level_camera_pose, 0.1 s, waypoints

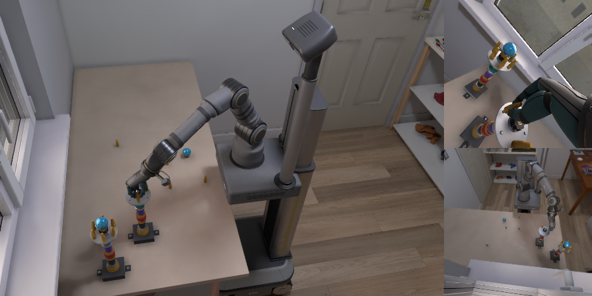R -236 1158 922, 0 100 0, -98 0 -22, 1, tips 13 30 104, 13 50 105, 6 38 53. Base. Camera 1453, 3 70 71, 100 -5 0
R441790481500600500402500478001t500500500i500500500m500500500 B500500500

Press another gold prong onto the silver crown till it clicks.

R441790480500600500402500478000t501510496i501490496 B500499500
